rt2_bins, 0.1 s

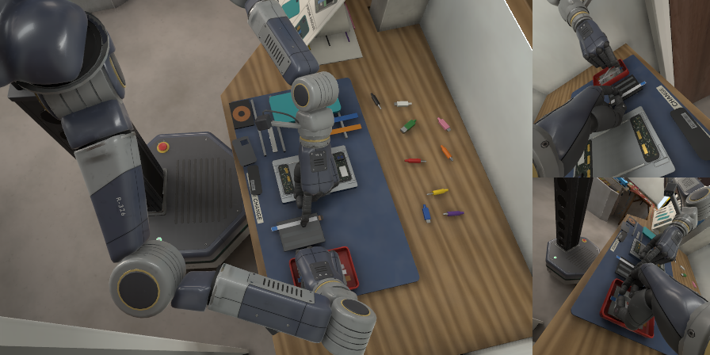R 390 -438 36, -8 -1 -100, -14 99 0, 0, tips 17 37 106, 19 54 108, 7 44 67, -10 41 59, -21 41 54. L 403 -262 20, -14 -10 -98, -17 98 -8, 0, tips 33 -78 95, 29 -110 122, 5 -40 64, -10 -37 59, -22 -37 54. Base. Camera 342 -577 920, -2 37 -93, 100 -5 -4

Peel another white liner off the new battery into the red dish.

0 128 127 127 127 129 128 255 128 128 128 128 128 128 128 128 128 128 128 128 128 128 128 128 128 128 128 128 128 255 128 128 128 128 128 128 128 128 128 128 128 128 128 128 128 128 128 128
